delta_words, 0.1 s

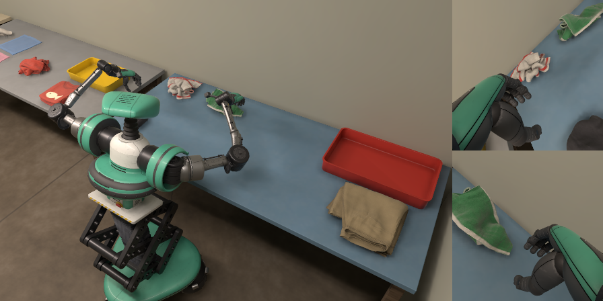R 9 1165 1578, 11 97 23, 41 -26 88, 50, tips 15 15 124, 21 79 125, 4 80 126, -13 79 122, -28 82 109. L -552 1116 1726, 10 99 6, -71 11 -69, 50, tips 15 -14 124, 21 -79 125, 4 -80 125, -13 -80 122, -28 -82 109. Base. Camera 1296, -2 68 73, 100 3 0

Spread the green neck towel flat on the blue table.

R down 1 open 1t500500500i500500500r500500500l500500500 L right 10 down 40 away 22 tipnear 1 ccw 6 tipright 1 open 1t500500500r500500500l500500500 B500500500
